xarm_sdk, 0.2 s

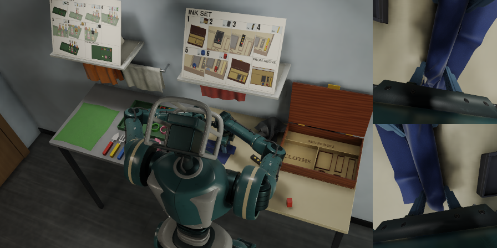R 462 47 19, 0 0 -100, 100 0 0, 44. L 463 176 18, 0 -1 -100, -100 0 0, 44. Base. Camera -568 -419 1512, 56 36 -75, 39 -91 -15
right.set_servo_cartesian([462.1, 47.2, 18.8, -180.0, -0.2, 89.9])
right.set_gripper_position(343)
left.set_servo_cartesian([463.2, 175.6, 18.1, 179.8, -0.5, -90.1])
left.set_gripper_position(342)
base.move(0.0, 0.0, 0.0)

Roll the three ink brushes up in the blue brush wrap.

right.set_servo_cartesian([462.1, 47.3, 18.7, -179.9, -0.2, 89.8])
right.set_gripper_position(482)
left.set_servo_cartesian([463.3, 175.5, 18.1, 179.8, -0.5, -90.1])
left.set_gripper_position(481)
base.move(0.1, 0.0, 0.0)
